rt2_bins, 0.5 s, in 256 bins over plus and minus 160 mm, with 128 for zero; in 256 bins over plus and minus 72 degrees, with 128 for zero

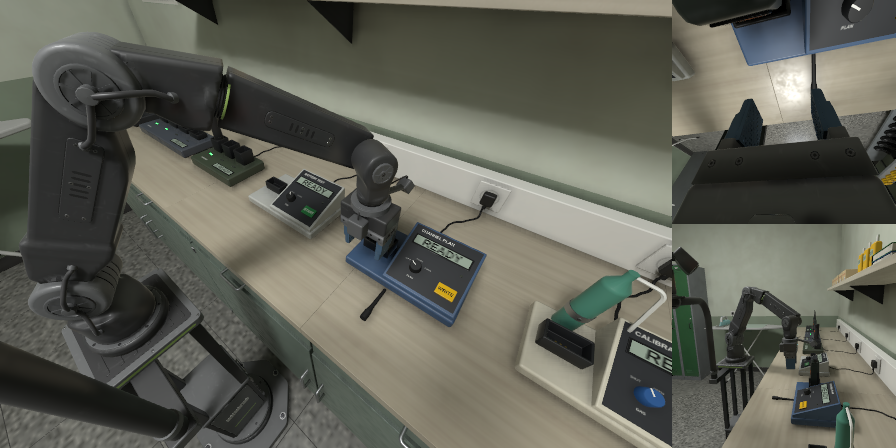R 387 -286 147, 3 0 -100, 0 -100 0, 61. Camera 84 -449 530, 56 45 -70, 63 -78 0

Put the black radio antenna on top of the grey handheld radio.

0 110 89 81 128 167 128 147
